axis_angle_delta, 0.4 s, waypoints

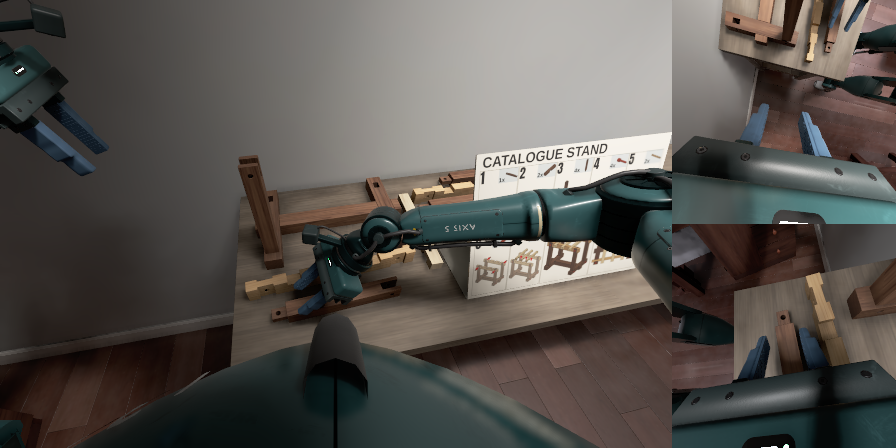R 358 61 868, -17 65 -74, 97 25 0, 43. L 441 346 1127, 5 -25 -97, -98 -19 0, 43. Base. Head 0 48. Camera 108 0 1350, 67 0 -74, 0 -100 0

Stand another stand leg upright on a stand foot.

right position: 0.0 0.0 -5.0; rotation: -0.12 -0.98 -0.18 0.4
left position: 0.0 0.0 0.0
head: -0.1 -0.1
